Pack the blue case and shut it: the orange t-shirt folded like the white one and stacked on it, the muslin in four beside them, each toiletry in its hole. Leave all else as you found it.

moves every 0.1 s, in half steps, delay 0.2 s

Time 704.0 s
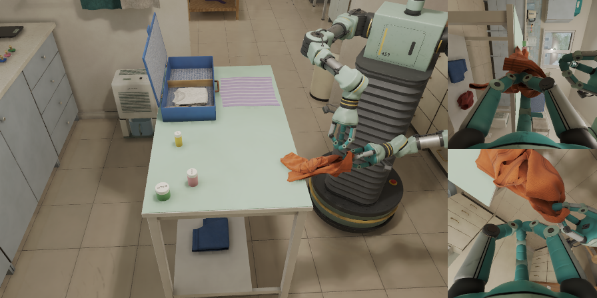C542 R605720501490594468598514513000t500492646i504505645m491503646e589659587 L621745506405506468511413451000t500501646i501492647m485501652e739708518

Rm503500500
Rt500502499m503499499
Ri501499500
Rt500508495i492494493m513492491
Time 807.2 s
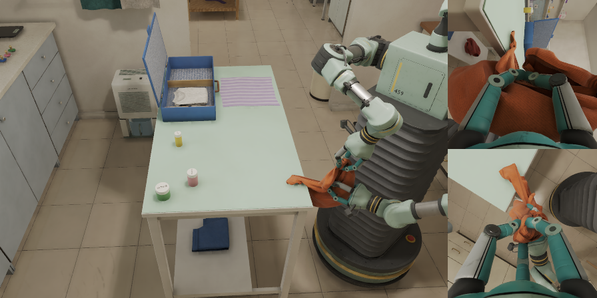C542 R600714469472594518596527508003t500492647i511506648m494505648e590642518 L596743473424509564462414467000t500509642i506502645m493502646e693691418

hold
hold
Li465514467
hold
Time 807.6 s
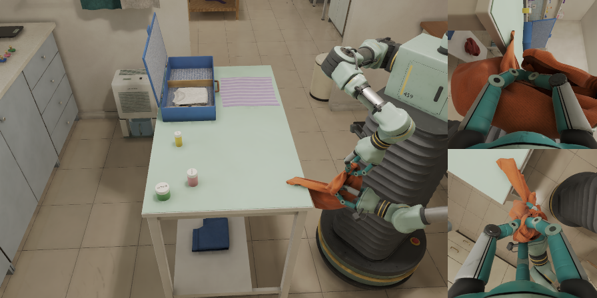C542 R605715465471594518596528508003t500492647i511506648m494505648e593642516 L601743470424508564463413466000t500509643i506502645m492503647e696691415

hold
hold
hold
hold
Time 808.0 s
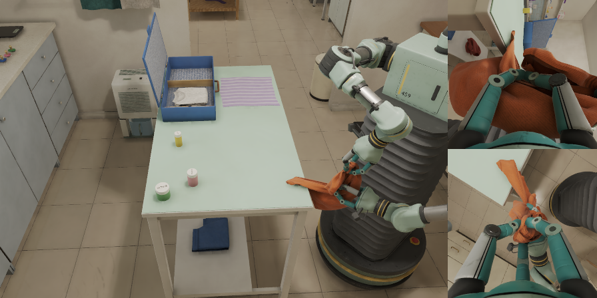C542 R605714465471594518596528508003t500492647i511506648m494505648e593642515 L601743470424508564463413467000t500510643i506502645m492503647e696691415

hold
hold
hold
R507496497 L506496499500500500500
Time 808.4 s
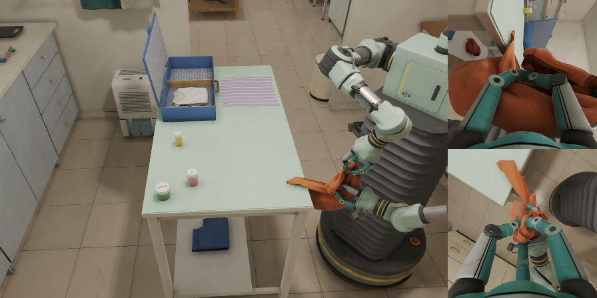C542 R604714465471594518596528508003t500492647i511506648m494505648e593642516 L600743470424508564463413467000t500510643i506502645m492503647e696691415

hold
R507494500
hold
hold
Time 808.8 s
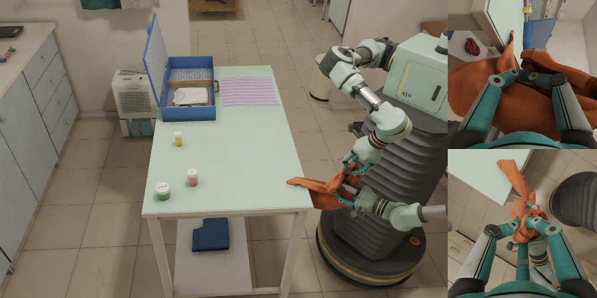C542 R605715465471594518596528508003t500492647i511506648m494505647e593642515 L599742471424508564463413467000t500509643i506502645m492503647e695691416

hold
hold
hold
hold
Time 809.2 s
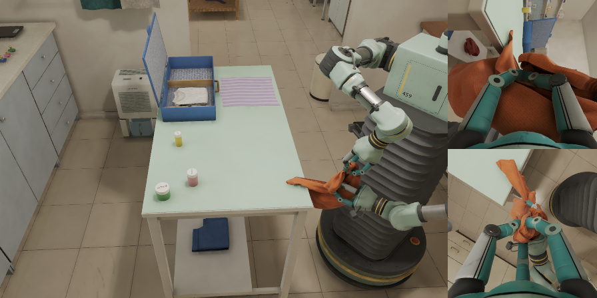C542 R605715465471594518596528508003t500492647i511506648m494505647e593642516 L599742471424508564463413467000t500509643i506502645m492503647e695691416

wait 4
R492490514507500511500 L527508479
R480490525512500519500 L536514473
R481490526512500519500 L536514473
R490490515
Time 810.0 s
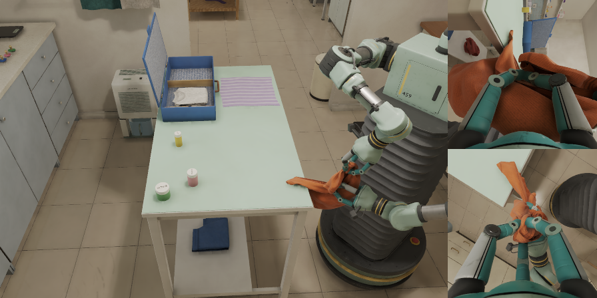C542 R604715466469593519595530508003t500492647i511506648m494505647e593642516 L599742471424508564463413467000t500509643i506502645m492503647e695691416

hold
R504488500
hold
hold
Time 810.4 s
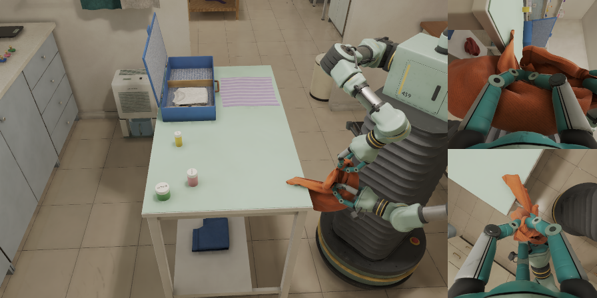C542 R601715469463590523593536510003t500492647i511506648m494506647e594640516 L600743470424507565463413467000t500509643i506502645m492503647e696691415

hold
hold
hold
R502480504 L528508477
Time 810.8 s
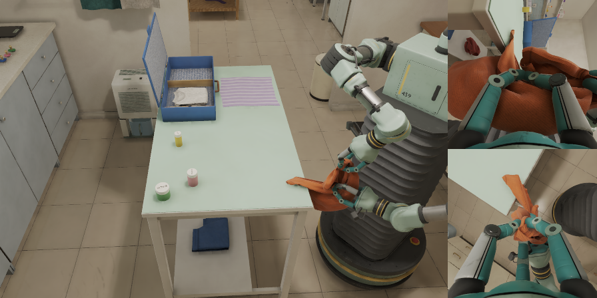C542 R601715469463590523593536510003t500492647i511506648m494506647e594640515 L600743470424507565463413467000t500509643i506502645m492503647e696691415

R500472507
R499472509
hold
L529512476t500477485
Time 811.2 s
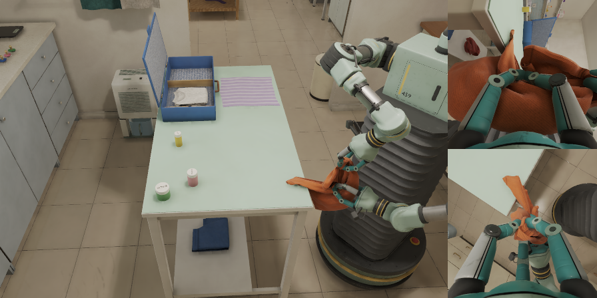C542 R600714470463590523593536510003t500493647i511506648m494506648e594639516 L600743470424507565463413467000t500510643i506502645m492503647e696691415

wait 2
Lt500477484
Li465515466
B499504500
B498512500
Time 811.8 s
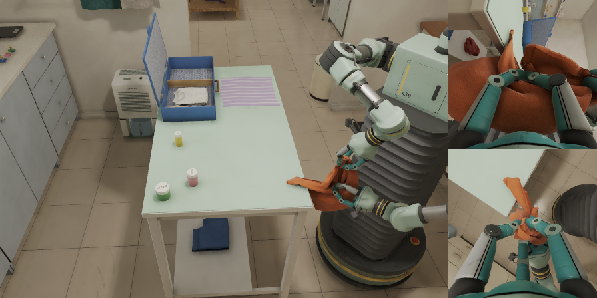C542 R600713471463590523593536510003t500493647i511506648m494506648e593639517 L600743470424507565463413467001t500510643i506502645m491503647e696691415

B497520500
B497519500
hold
hold
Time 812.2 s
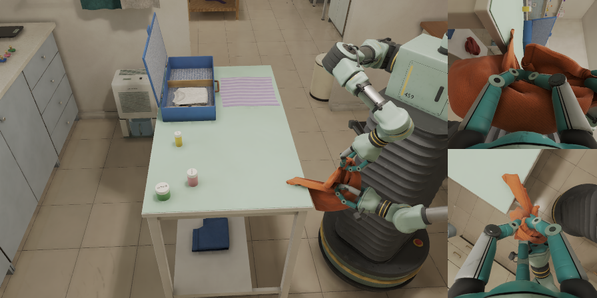C542 R603713468463590523593535509003t500493647i511506648m494506648e597639514 L603743468424507565463413467001t500510643i506502645m491503647e699691413

Lt500476484m541515461
hold
hold
hold
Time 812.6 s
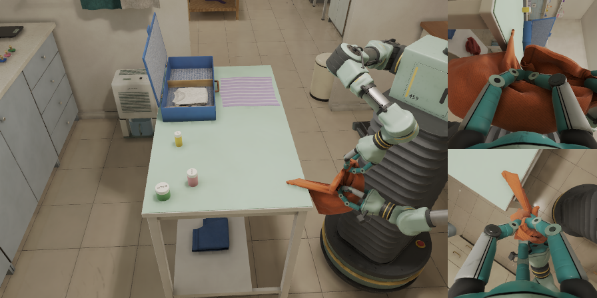C542 R604713467463590523593536509003t500493647i511506648m494506648e598639513 L604743467424507565463413467002t500510644i506502645m490503648e700691411

Li464515466
hold
hold
Lt500475483i464515465m542515460
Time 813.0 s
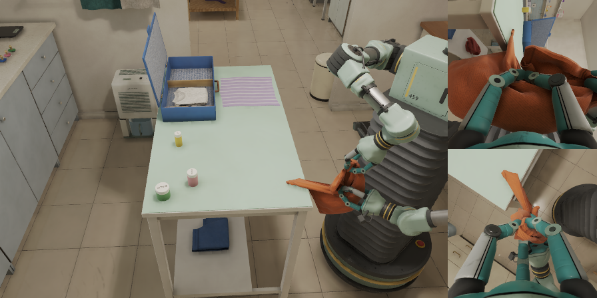C542 R605713466463590523593536510003t500493647i511506648m494506648e599639512 L605743467424507565463413467002t500510644i506502646m489503648e701691411

hold
hold
R508496498 L508496498500500500500
hold
hold
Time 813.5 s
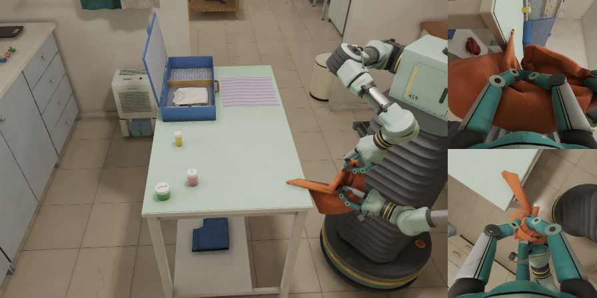C542 R605713466463590523593536510003t500493647i511506648m494506648e599639512 L605743467424507565463413467002t500510644i506502646m489503648e701691411

hold
L518502486
hold
hold
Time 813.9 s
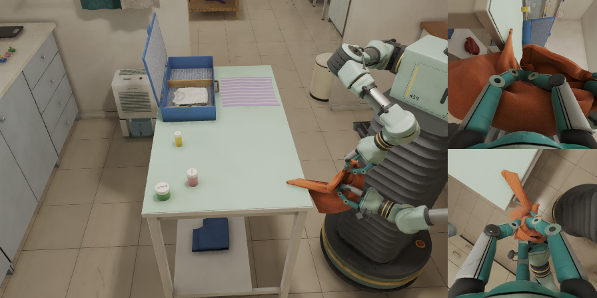C542 R605714466463590523593536510003t500493647i511506648m494506648e598639512 L603742468424507565464413467001t500509644i506502646m490503648e699691412

hold
hold
hold
hold
hold
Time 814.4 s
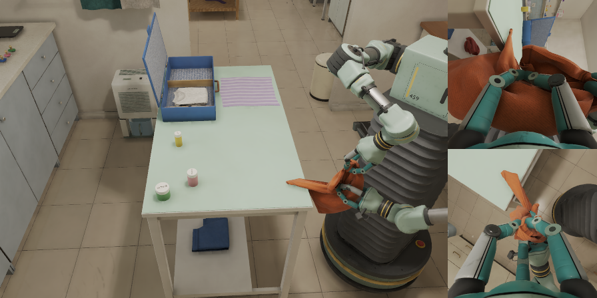C542 R605714466463590523593536510003t500493647i511506648m494506648e598639513 L603742468424507565463413467001t500509644i505502646m490503648e699691412

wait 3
R501490503 L514502490
R495490508 L509502494
R490490513 L503502499
R487492513 L502504501
R487492513 L500504504
R487492513 L497504505
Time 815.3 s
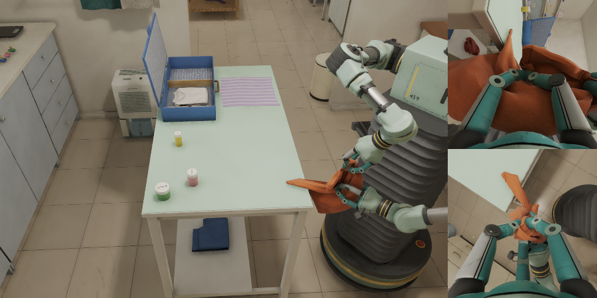C542 R604714467463590523593536509003t500493647i511506648m494506648e597639514 L602742469424507565464413467001t500509644i505502646m490503648e698691412

R486490515 L494504506
R486492515 L493504507
L497504505
hold
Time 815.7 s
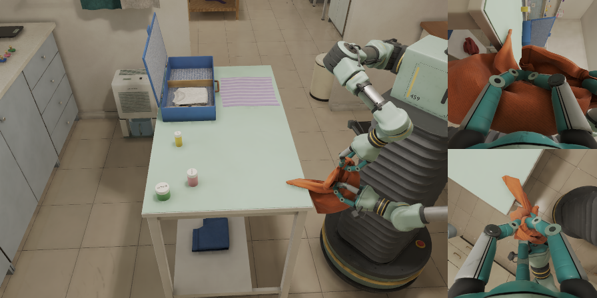C542 R601714469463590523593536510003t500493647i511506648m494506648e595639516 L600741471424507565464413467001t500509644i505502645m490503648e696692413

hold
hold
Lm542515461
L506504499500500500500t500477484i466516467m541515462
Lt500494497i482506487m524505483
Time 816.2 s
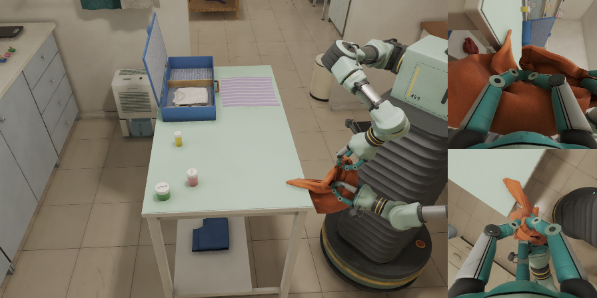C542 R600714471463590523593536510003t500493647i511506648m494506648e594638518 L599741471424507565464413467001t500509644i505502645m490503648e695692414

Lt500531507i520485505m488484502
Lt500555504i553466503m454465501
R503492502 Lt500559500i555463502m445460497
Lt500537495i543472495m457473495
Lt500514497i519487495m481489495
Li507495498
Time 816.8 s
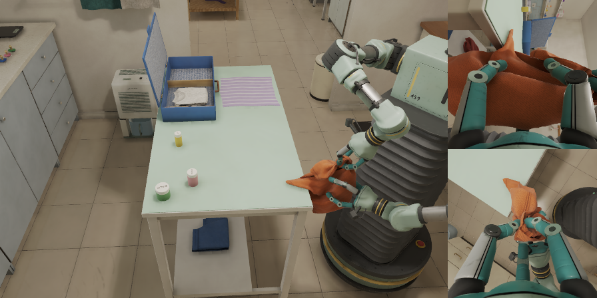C542 R600713471463590523593536510003t500493647i511506648m494506647e594638518 L600742471424507565464413467092t500559649i545476651m455474651e695693414

hold
hold
hold
hold
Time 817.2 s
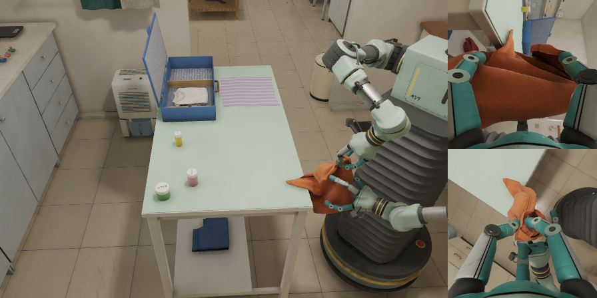C542 R600713471463590523593536510003t500493647i511506648m494506647e594638518 L600742471424507565464413467131t500573646i564463647m436463646e695693414

hold
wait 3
L498498503
hold
hold
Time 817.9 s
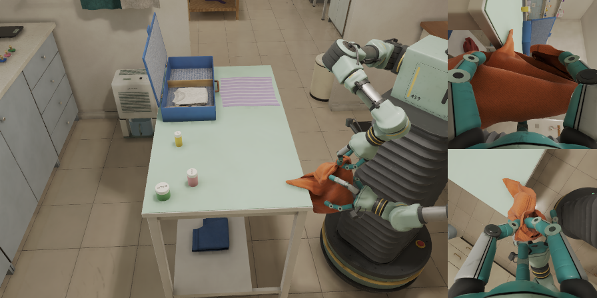C542 R600713471463590523593536510003t500493647i511506648m494506647e594638518 L600742471424507565464413467131t500573646i564463647m436463646e695693414

hold
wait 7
R500496507496500500500 L510498492
R500494512494498499500 L517498480498498499500
R499490516491498499500 L527498468
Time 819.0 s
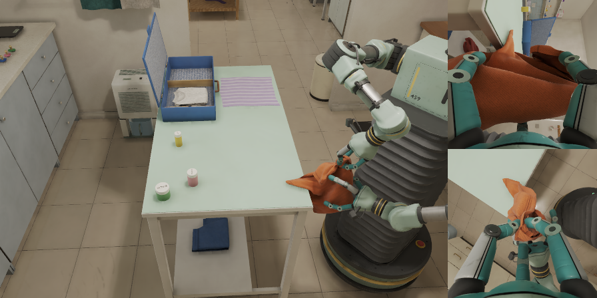C542 R600713471463590523593536510003t500493647i511506648m494506647e594638518 L599742471424507565464413467131t500573646i564463647m436463646e695693414

R500488519489498498500 L533496462498498496500
R499486521488498500500 L541496457
R499488521487498499500 L544496456498498496500
R500488523487498499500 L548498457498498496500m501500500
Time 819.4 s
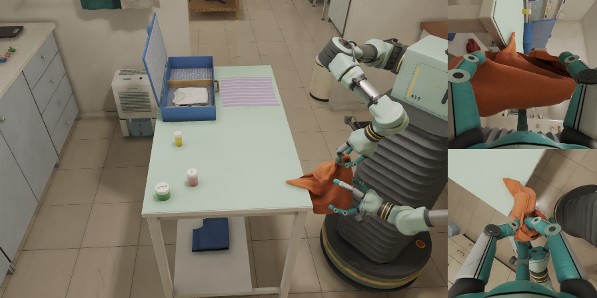C542 R600712473463591519593536509003t500493647i511506648m494506647e591637521 L603742466424508564463413467131t500573646i564463647m436463646e698691412

R500486526485498498500 L553496460498498496500
R499486528484496499500 L558498468497498493500
R499484528482496498500 L560496476
R499484528482496498500 L563498490497494493500
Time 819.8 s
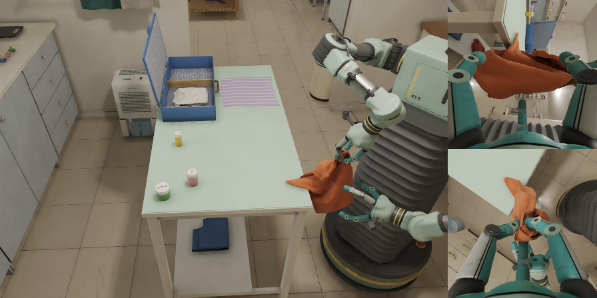C542 R600710476463592511593536507003t500493647i511505648m494506648e587637527 L611743458423511563461414467131t500573646i564463647m437464646e705688409

R499484528483496497500 L564500500495490492500
R499486528485498498500 L565504505495486492500
R499486528485498498500 L566508508495484492500
R497486527484498499500 L565512510495482492500
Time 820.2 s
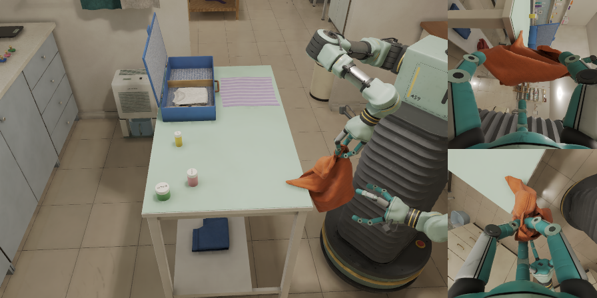C542 R599708479464593501593536506003t500493647i511505648m494506648e583636535 L621743456421515560459415468130t500573646i564463647m437463646e714685406

R499486525484496499500 L562514510494484494500
R500488523487498499500 L559516511494484494500
R499490521487498499500 L555516511496486495500
R498490518489498498500 L549516509497488493500
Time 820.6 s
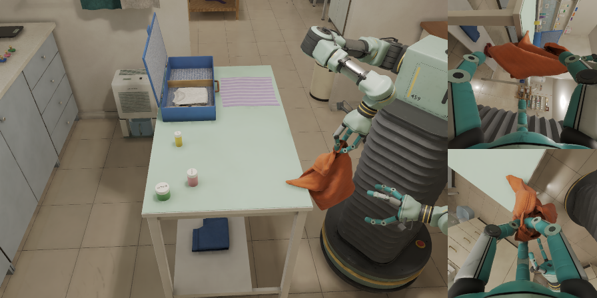C542 R599706483464593492593536504003t500493647i511505648m494506648e580637542 L631745456416520551459415466130t500573646i564463647m437463646e728687405

R499492516491498499500 L542512508498490496500
R500492512 L529508506498494496500
hold
hold
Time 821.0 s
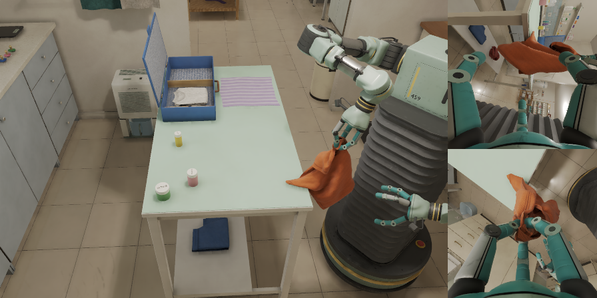C542 R599705485465593487593536503003t500493647i511505648m494506648e577637548 L639748457414523545459416465130t500573646i564463647m437463646e739691406

hold
R501498503
hold
hold
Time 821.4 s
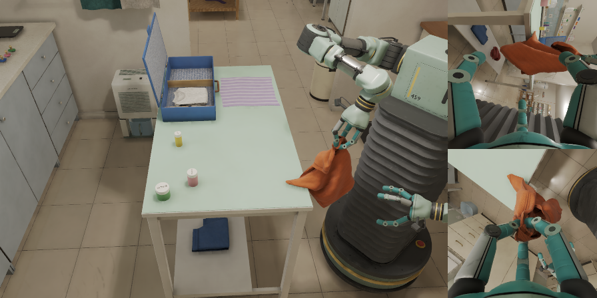C542 R599705486465593486593536503003t500493647i511505648m494506648e577637549 L640749457414524544459416465130t500573646i564463647m437463646e741692407

hold
R501498506
hold
hold
hold
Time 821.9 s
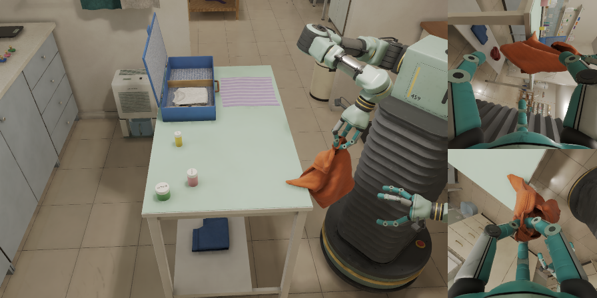C542 R599705486465593486593536503003t500493647i511505648m494506648e577637548 L640749457414524544459416465130t500573646i564463647m437463646e741692406

hold
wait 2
L494506513500496500500t500491500i493504500m508505500
L491516522498490499500t500488500i490506500m511507500
L485526535499486497500t500489500i490506500m511507500e506564525
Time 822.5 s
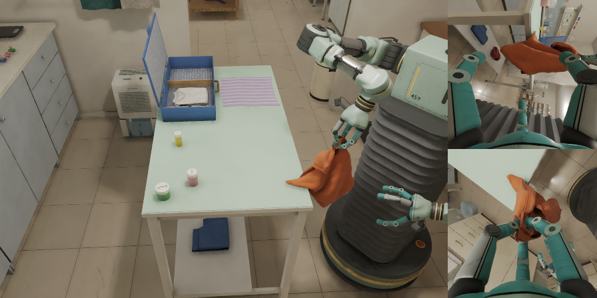C542 R599705486465593486593536503003t500493647i511505648m494506648e577637549 L640749457414524544459416465130t500573646i564463647m437463646e741692406

L484532542499482497500t500494500i490506500m511506500e499570528
L481538549499480497500t500496500i490506500m505503500e480568528
L479544553498478496500t500496500i492505500m505503500e465564525
L476548553497478493500t500494500m504502500
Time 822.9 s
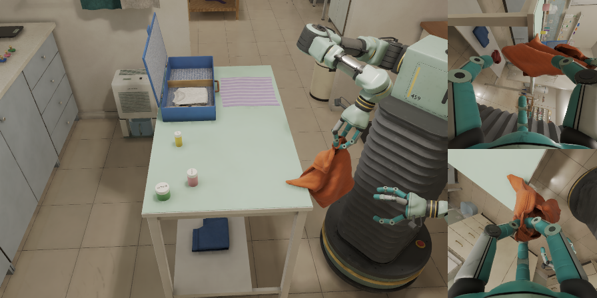C542 R599705486465593486593536503003t500493647i511505648m494506648e577637549 L638752461411525539460416462103t500561647i552470647m450471646e742700410

L476550553497478493500i499500500m501501500
L478548550497478493500t500494500i488507499m512507499
L482544548497478493500t500499500i499501500m502501500
L484538542499480494500i499500500m501501500
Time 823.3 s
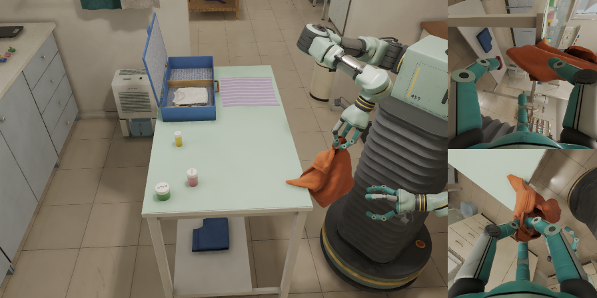C542 R599705486465593486593536503003t500493647i511505648m494506648e577637549 L634760469408527528463417458090t500555647i545474647m455474646e736710414

L487532536498484496500t500498500i505497500m496498501
L490520524
Li502499500
L498500503500498500500m499499500
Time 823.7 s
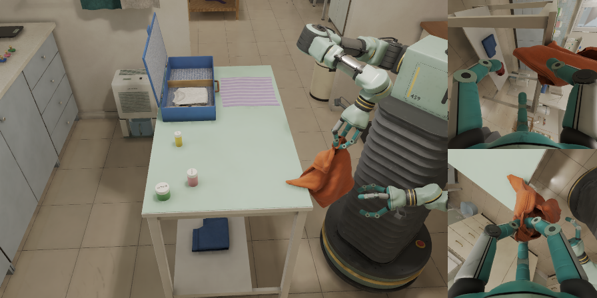C542 R599705486465593486593536503003t500493647i511505648m494506648e577637549 L631767475406530517465418455084t500553647i542476647m458476646e730719420

L501498503
hold
hold
L492498502500498500500t500508500i507496500m494496500
L481500500
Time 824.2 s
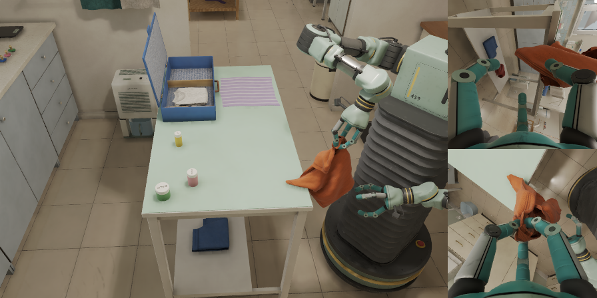C542 R599705486465593486593536503003t500493647i511505648m494506648e577637549 L630769477406530515466418455085t500550647i544475647m456475647e729721421

L471500501501496503500t500506500i505497500m495497500
L465502499501494503500
L460504501501494503500
L454504502500492504500
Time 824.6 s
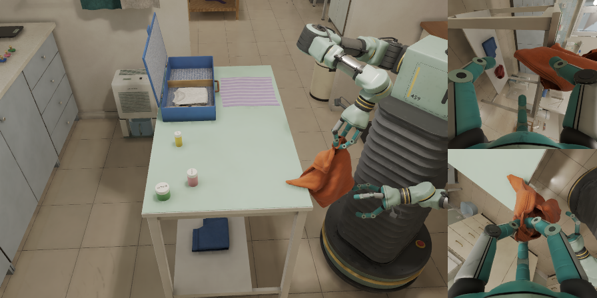C542 R599705486465593486593536503003t500493647i511505648m494506648e577637549 L627769477406530514467418454099t500558647i550471647m451471647e727722422

L450504502500492504500
L447504502500492504500e452512520
L447502502e451508519
L446502504499496502500e452506517
